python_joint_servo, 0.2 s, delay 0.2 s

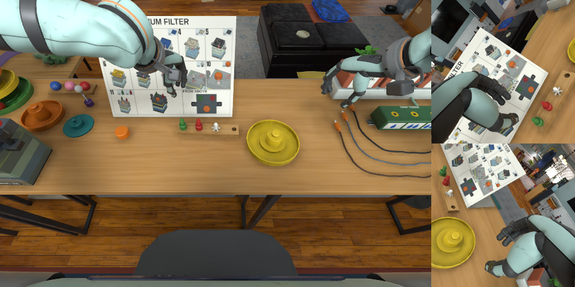R joints 94 99 -88 130 100 -54 45, 432 -267 231, 0 0 -100, 89 45 0, 37, tips 13 15 104, 20 64 105, 5 64 105. L joints 101 62 -89 121 86 -71 92, 475 93 214, 0 0 -100, -95 32 0, 24, tips 13 -21 104, 20 -58 106, 5 -58 105. Torso joints 353. Base. Head 0 54. Camera 106 -1 542, 54 0 -84, 0 -100 0
right.servo_j([1.637, 1.720, -1.530, 2.263, 1.739, -0.939, 0.779])
right.gripper.move(0.037)
right.move_thumb(0.013, 0.015, 0.104)
right.move_index(0.020, 0.064, 0.105)
right.move_middle(0.005, 0.064, 0.105)
left.servo_j([1.769, 1.077, -1.562, 2.113, 1.497, -1.231, 1.611])
left.gripper.move(0.024)
left.move_thumb(0.013, -0.021, 0.104)
left.move_index(0.020, -0.058, 0.106)
left.move_middle(0.005, -0.058, 0.105)
torso.move(0.353)
base.move(0.000, 0.000, 0.000)
head.move(0.002, 0.950)

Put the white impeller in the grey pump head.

right.servo_j([1.638, 1.721, -1.530, 2.264, 1.740, -0.939, 0.780])
left.servo_j([1.690, 0.769, -1.592, 1.916, 1.338, -1.245, 1.756])
left.gripper.move(0.026)
left.move_thumb(0.012, -0.020, 0.105)
left.move_index(0.020, -0.059, 0.106)
left.move_middle(0.005, -0.059, 0.106)
head.move(-0.001, 0.949)
